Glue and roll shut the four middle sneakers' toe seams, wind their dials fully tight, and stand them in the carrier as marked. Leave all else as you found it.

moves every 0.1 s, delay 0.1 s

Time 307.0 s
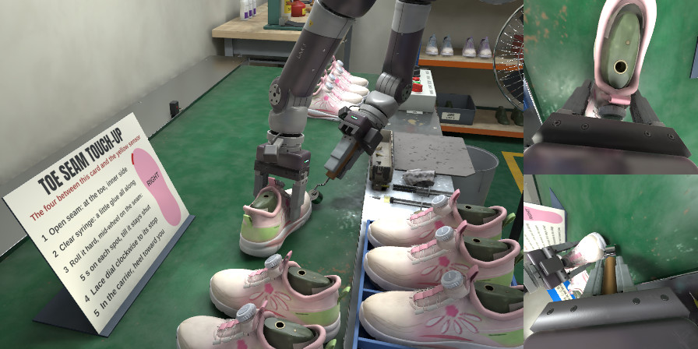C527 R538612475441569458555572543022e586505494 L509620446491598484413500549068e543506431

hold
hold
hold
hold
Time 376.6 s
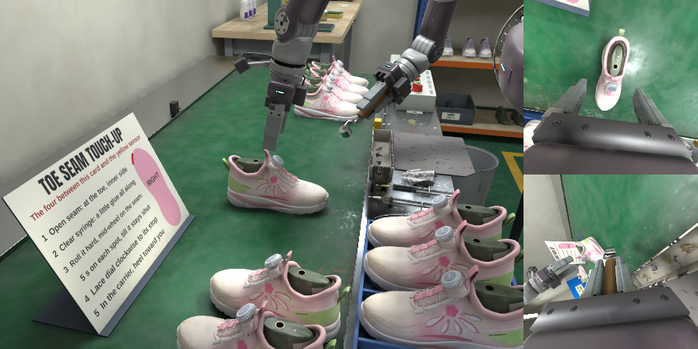C527 R562595526429560463553580528022e616496527 L507591470483599504519500598083e549478441

L502506499
L503515500
L505527500500499500500
L505535501
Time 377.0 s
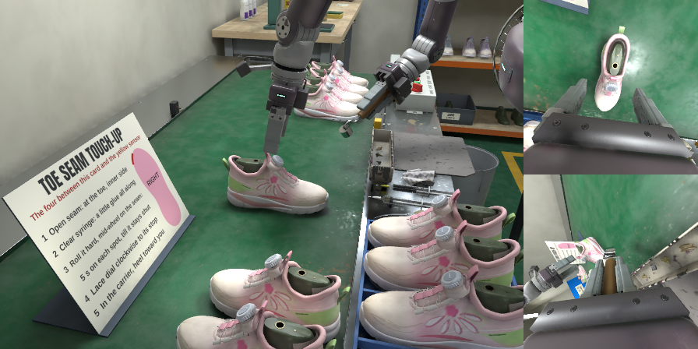C527 R562595526429560463553580528022e616496527 L508596471483599503519500598083e548483443

L505540501
L503540500
L502535500501499501500
L501528499
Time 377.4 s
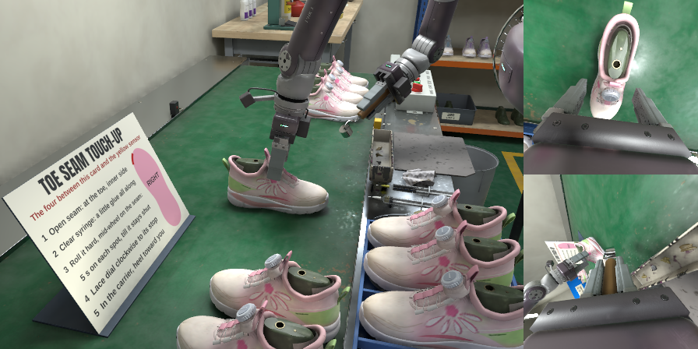C527 R562595526429560463553580528022e616495527 L509612471484599503518500598083e546497445

L501518499
L500509499500500501460
L500503499500500500460
L501500499500500500460
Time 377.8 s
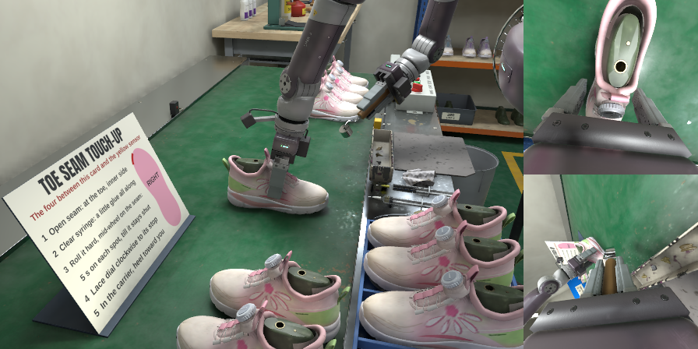C527 R562595526429560463553580528022e616496527 L510620471483598503517500599068e546502446

L501499499501500500490
L501499499501500500490
L501499499500499500490
L501499500500497500500
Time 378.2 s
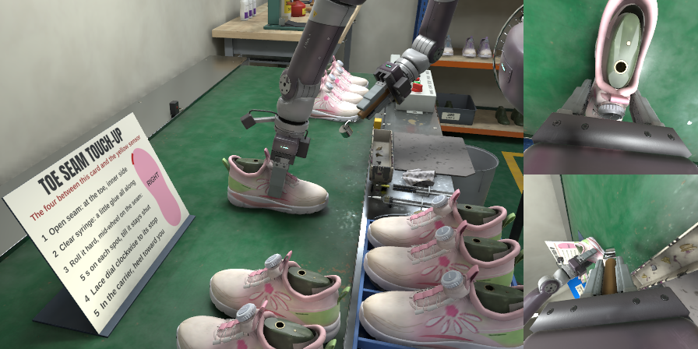C527 R562595526429560463553580528022e616496527 L510620471483599503517500599068e546502446

L501499500501490500500
L501498500501482500500
R500499496 L502498500501474500500
R499499491501502500500 L502498499500468500500
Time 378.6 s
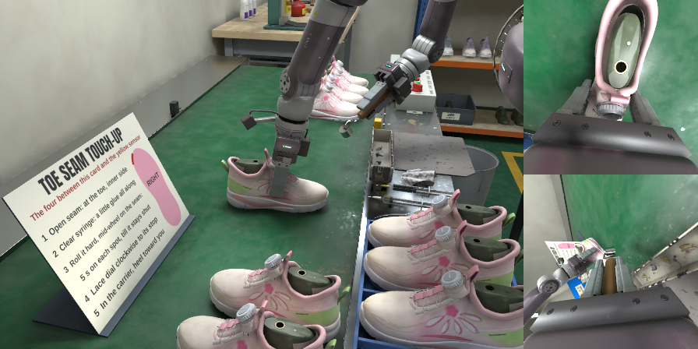C527 R562595526429560463553580528022e616496527 L510619472483599500498500600068e547503447

R496499480501504499500 L502498499500466500500
R494498468502506499500 L502498498501465501500
R492499457503508498500 L502498498501464501500
R491500451503510498500 L502498498501465500500
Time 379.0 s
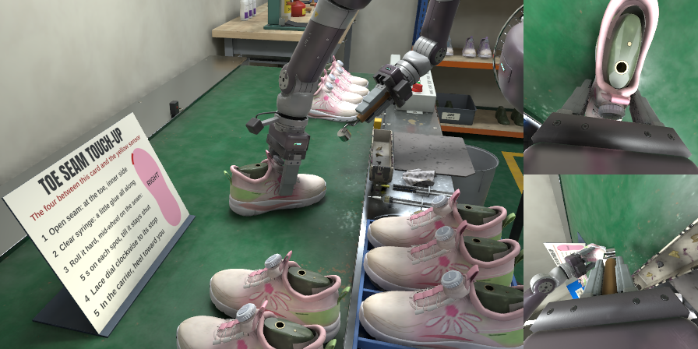C527 R560595516428562470556578526022e613492517 L510620472485598491450500587068e548506448

R491500450502510498500 L502500499501469500500
R492502453502509498500 L502501500501475500500
R493507461503507498500 L501504500500484500500
R494513471502506499500 L501507499500492501500
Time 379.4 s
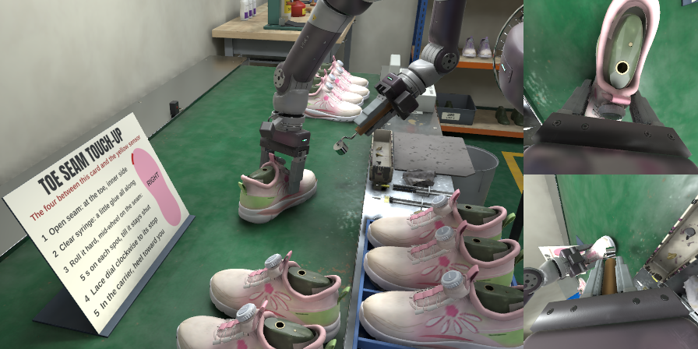C527 R556597496427566483563575520022e604490501 L511620471490599486419500559068e548509449

R494520483e459519493 L500509499e500508501
R494524492500501500500 L500511499501498501500e501510498
R495522498 Le500510499
R496514500
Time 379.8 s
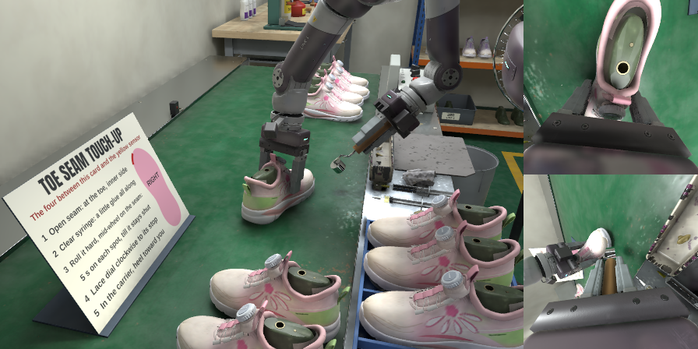C527 R553606490427567487564574519022e593499499 L511620471491599486417501556068e548510448

R498505501 L501511500500499501500
hold
hold
R499500500
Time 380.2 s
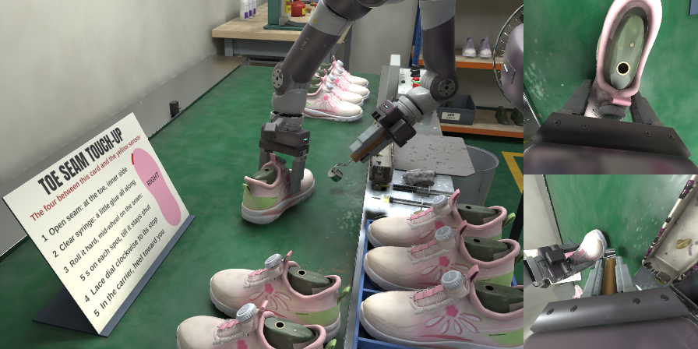C527 R553608490427567487564574519022e593501499 L511620471491599485417501556068e548511448

hold
hold
hold
hold
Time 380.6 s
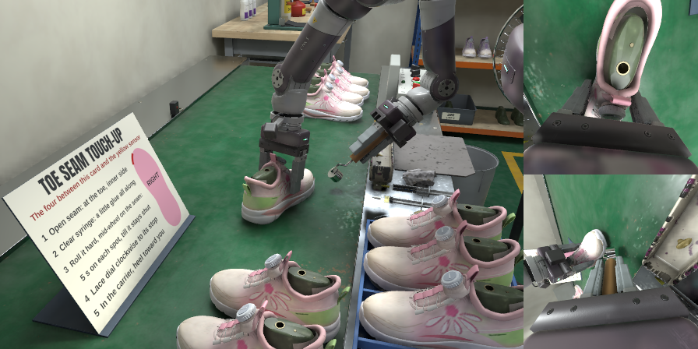C527 R553608490427567487564574519022e593501499 L511620471491599485417501556068e548511448

R496501505500497500500
R492502509500494500500
R488504514500491500500
R485506518500489500500
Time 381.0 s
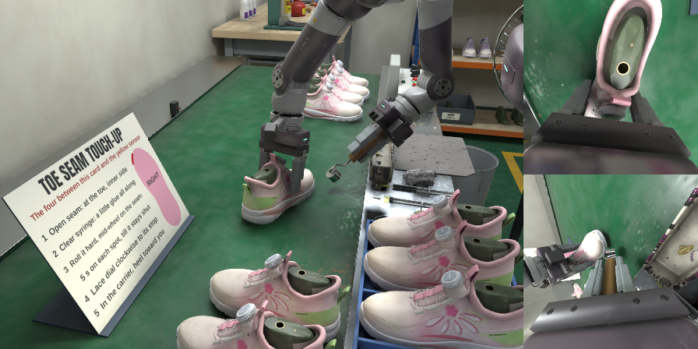C527 R551609492428567482563574523022e593502504 L511620471491599485417501556068e548511448

R485507520501488500500
R486506518501488501500
R486505511501492500500
R487504504500496500500
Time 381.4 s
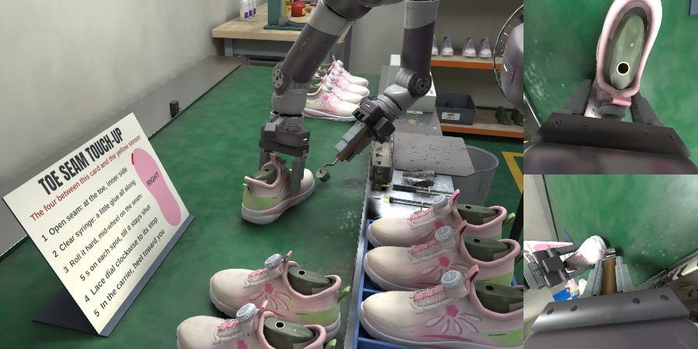C527 R545612499431567471558574534022e592505512 L511620471491599485417501555068e548510448

R487502498
R487502495
R484503493
R483503493
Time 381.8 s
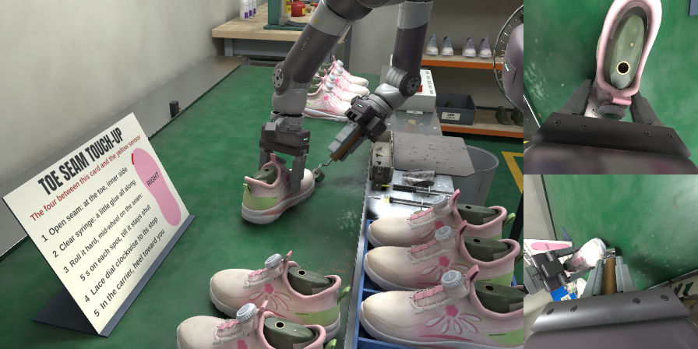C527 R542612499433568470559573535022e590505511 L511620471490598484416501555068e548511448

hold
R484504493 L501511501
hold
hold
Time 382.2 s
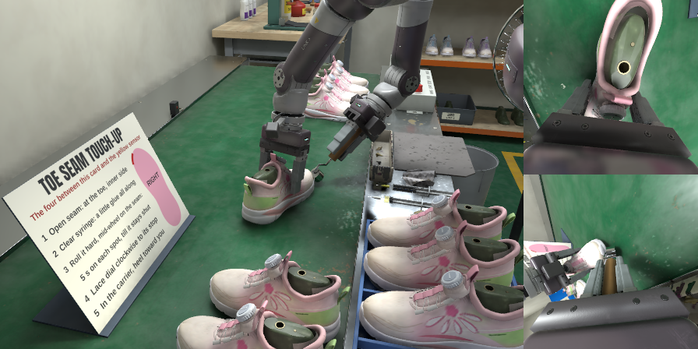C527 R542612500433569472560572535022e590504511 L511620471490598484416500554068e548511448

hold
hold
hold
hold
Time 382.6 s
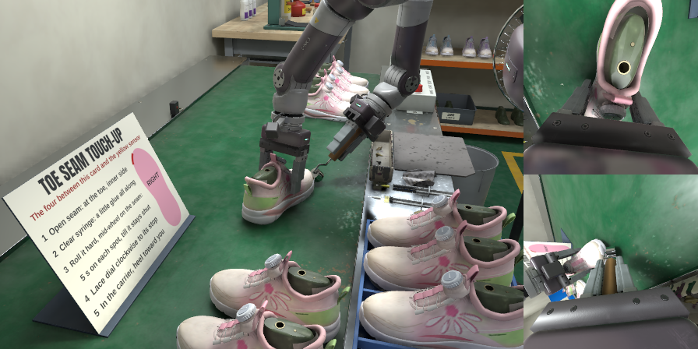C527 R542612500433569472560572535022e590504511 L511620471490598485416500554068e548511448

R489503494
R494501496
R500500499498498503500
R505499500
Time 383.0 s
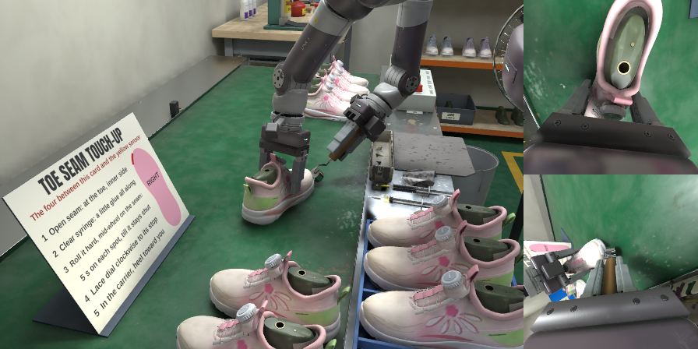C527 R542612499433568471559573535022e591505512 L511620471491598485416500554068e548511448

R502500500
R497502497
R491502496
R488502494
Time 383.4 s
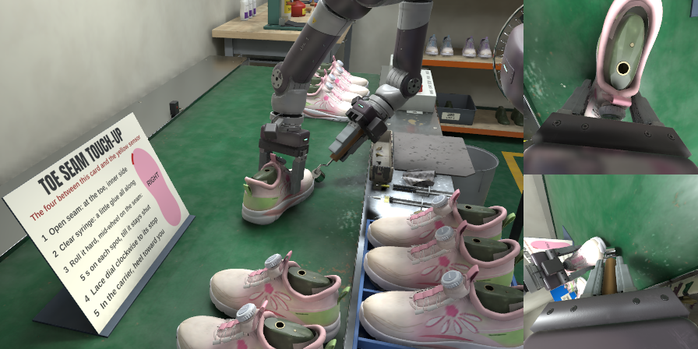C527 R543612499432567470557574535022e591505512 L511620471491598485416501554068e548511448

R485502494
R483503494499499501500
hold
hold
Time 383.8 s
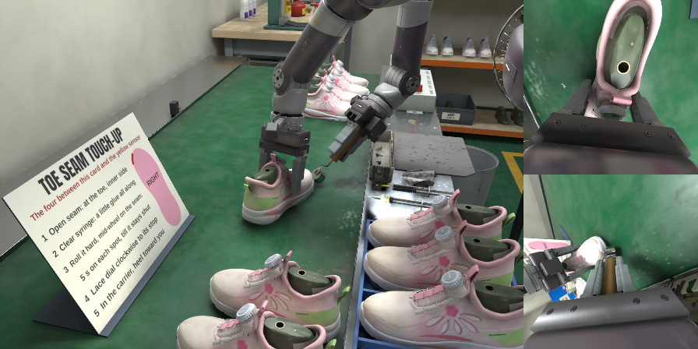C527 R542612498435569469559572536022e590504511 L511620471491598484415500553068e548512448

hold
hold
hold
hold
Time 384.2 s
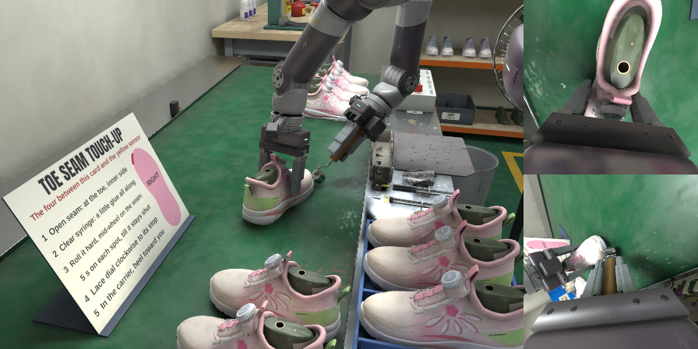C527 R542612498435569469559572536022e590504511 L511620471491598484415500553068e548512448

hold
hold
R484504496
hold
